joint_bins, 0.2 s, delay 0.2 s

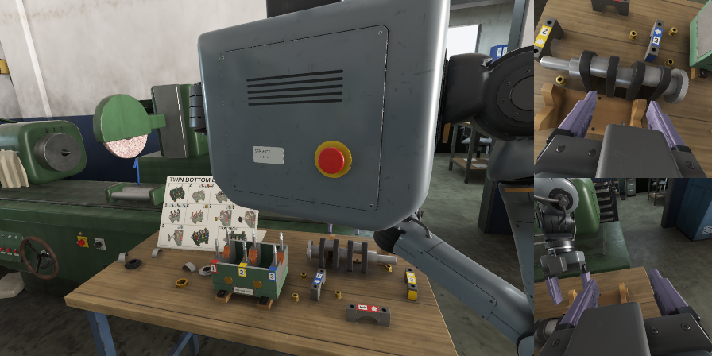R joints -7 21 -55 131 55 -38 -18, 424 -72 1040, 92 16 -36, 21 -98 8, 80. L joints 80 -3 -131 38 -80 56 -40, 465 90 908, -59 -17 -79, -26 97 -1, 80. Torso joints 511. Base. Camera -423 -168 1370, 81 51 -28, 52 -85 -5

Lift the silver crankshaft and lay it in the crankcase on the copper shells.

123 105 122 114 146 117 106 217 128 129 130 129 127 126 128 216 128 128 128 128
